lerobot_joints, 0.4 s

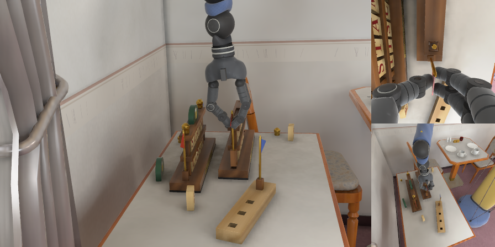R joints 89 46 -111 98 -70 1 -19, 726 -316 178, -9 4 -100, -94 32 10, 0, tips 0 -10 176, 15 9 177, -15 9 178. Torso joints 864. Base. Camera 978 854 541, -10 -95 -29, -99 12 -5
{"j1.pos": 88.7, "j2.pos": 46.2, "j3.pos": -110.8, "j4.pos": 98.3, "j5.pos": -70.3, "j6.pos": 1.0, "j7.pos": -19.3, "grip.pos": 0, "thumb_x.pos": 0.0, "thumb_y.pos": -9.9, "thumb_z.pos": 175.8, "index_x.pos": 15.2, "index_y.pos": 8.8, "index_z.pos": 177.4, "middle_x.pos": -15.2, "middle_y.pos": 9.0, "middle_z.pos": 177.6, "t1.pos": 864.3, "forward.pos": 0.0, "left.pos": 0.0, "turn_left.pos": 0.0}

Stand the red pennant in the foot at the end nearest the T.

{"j1.pos": 87.9, "j2.pos": 46.0, "j3.pos": -110.9, "j4.pos": 97.8, "j5.pos": -69.7, "j6.pos": 0.5, "j7.pos": -19.4, "grip.pos": 0, "thumb_x.pos": 0.0, "thumb_y.pos": 7.7, "thumb_z.pos": 167.0, "index_x.pos": 15.2, "index_y.pos": -4.1, "index_z.pos": 171.6, "middle_x.pos": -15.2, "middle_y.pos": -5.4, "middle_z.pos": 171.2, "t1.pos": 864.2, "forward.pos": 0.1, "left.pos": 0.0, "turn_left.pos": 0.0}
